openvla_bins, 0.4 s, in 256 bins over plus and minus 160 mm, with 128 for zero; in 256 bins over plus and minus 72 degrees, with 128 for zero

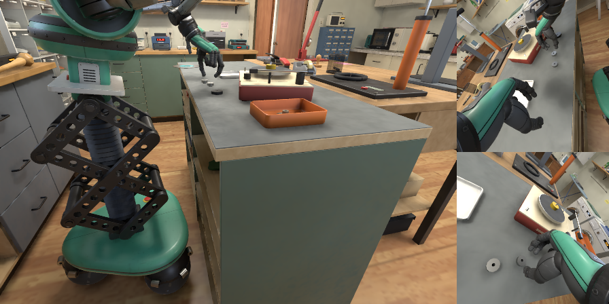R -72 -311 894, -2 89 46, 99 9 -13, 35, tips 15 22 124, 24 72 126, 6 72 126, -10 40 66, -22 39 59. L -163 -486 1093, -1 89 46, -79 -29 54, 46, tips 15 -16 124, 24 -77 126, 7 -77 125, -10 -40 66, -22 -39 60. Base. Camera 1057, 1 -88 -47

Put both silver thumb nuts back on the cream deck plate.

128 131 130 128 128 128 92 128 128 128 128 128 128 128 128 128 128 128 128 128 128 128 127 134 132 128 128 128 123 128 128 128 128 128 128 128 128 128 128 128 128 128 128 128 128 128 128
